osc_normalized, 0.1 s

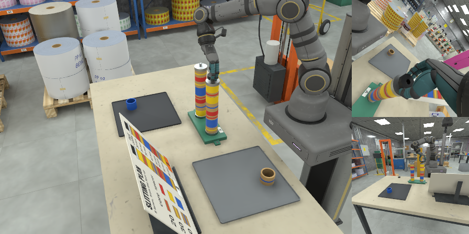R 361 -189 1075, 0 0 -100, 22 98 0, 37, tips 13 14 105, 17 65 105, 3 63 106. Base. Camera 824 749 1646, -25 -77 -59, -94 35 -5

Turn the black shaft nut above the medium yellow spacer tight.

[0.001, 0.002, -0.002, 0.000, -0.006, -0.191, 0.46, 0.003, 0.008, -0.003, -0.002, -0.016, -0.003, 0.000, 0.000, 0.000, 0.000, 0.000, 0.000]
